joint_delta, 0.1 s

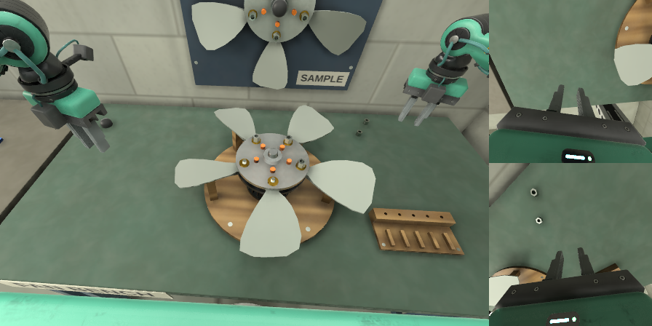R joints 101 58 -99 85 -83 90 53, 637 -424 142, -1 1 -100, -44 -90 -1, 29. L joints 101 70 -84 125 -77 101 -140, 441 325 206, 0 -1 -100, -29 -96 1, 26. Torso joints 607. Base. Head 3 50. Camera 130 5 532, 64 3 -77, 5 -100 0

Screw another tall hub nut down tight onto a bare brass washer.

R468457508454488476280500 L501498500501498504502500 B500500500 E499500
